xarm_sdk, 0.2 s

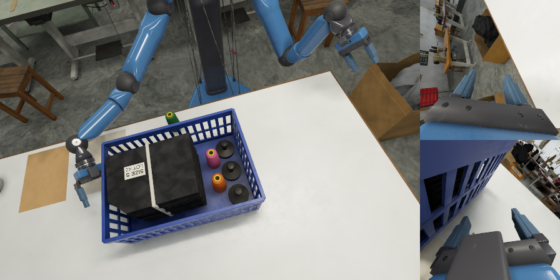R 762 -621 91, 89 16 -43, 43 -65 63, 94. L 563 476 206, 72 39 -58, -38 -47 -79, 60. Camera 1057 -165 885, -46 0 -89, 23 97 -12
right.set_servo_cartesian([762.0, -620.6, 90.6, 124.3, -39.9, 76.7])
right.set_gripper_position(847)
left.set_servo_cartesian([562.9, 476.3, 205.7, -126.1, -11.0, -53.5])
left.set_gripper_position(545)

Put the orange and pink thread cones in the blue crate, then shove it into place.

right.set_servo_cartesian([780.0, -607.2, 88.1, 123.7, -39.8, 76.6])
left.set_servo_cartesian([563.1, 476.6, 205.1, -126.1, -11.0, -53.5])
